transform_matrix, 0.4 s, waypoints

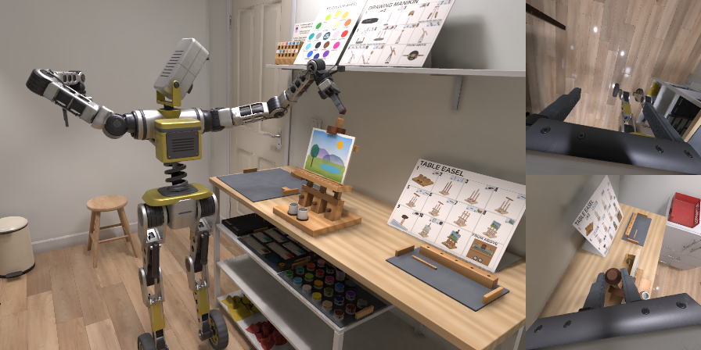R -435 -555 456, -61 -21 -77, -51 84 18, 27. L 382 315 329, 0 0 -100, 0 -100 0, 110. Base. Camera -1502 483 612, 81 -51 -29, -53 -85 3
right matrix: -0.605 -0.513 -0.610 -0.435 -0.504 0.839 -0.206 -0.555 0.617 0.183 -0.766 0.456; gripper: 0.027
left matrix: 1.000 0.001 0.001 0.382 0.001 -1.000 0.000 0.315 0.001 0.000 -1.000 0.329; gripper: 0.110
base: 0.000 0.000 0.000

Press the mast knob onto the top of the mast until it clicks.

right matrix: -0.604 -0.512 -0.610 -0.436 -0.504 0.839 -0.206 -0.553 0.617 0.184 -0.765 0.445; gripper: 0.000
